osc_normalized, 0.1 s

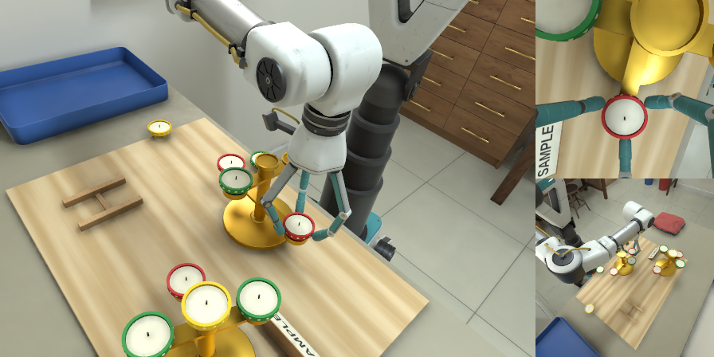R 476 70 90, -1 0 -100, -88 47 1, 53, tips 0 -33 199, 29 17 199, -28 17 199. Base. Camera 876 246 572, -63 -39 -67, -61 79 11

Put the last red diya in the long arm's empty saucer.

[0.000, 0.000, 0.000, 0.000, 0.000, 0.000, 0.29, 0.000, -0.013, 0.000, 0.008, 0.008, 0.000, -0.010, 0.007, 0.000, 0.000, 0.000, 0.000]
